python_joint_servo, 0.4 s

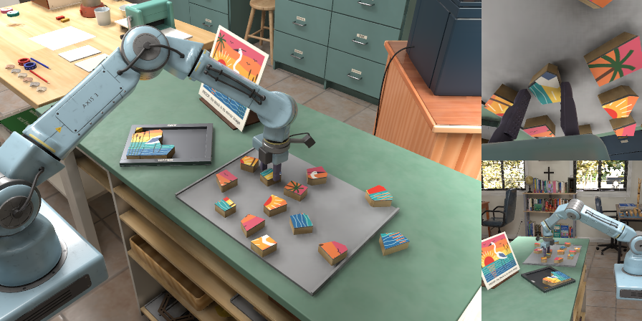R joints -3 59 -44 80 26 68 125, 633 -213 39, 1 -1 -100, -24 -97 0, 45. Torso joints 463. Base. Camera -91 -781 754, 58 56 -59, 69 -73 -1
arm.servo_j([-0.059, 1.038, -0.771, 1.398, 0.455, 1.189, 2.182])
arm.gripper.move(0.045)
torso.move(0.463)
base.move(0.000, 0.000, 0.000)

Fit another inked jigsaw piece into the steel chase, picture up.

arm.servo_j([-0.060, 1.039, -0.771, 1.397, 0.455, 1.189, 2.183])
arm.gripper.move(0.031)
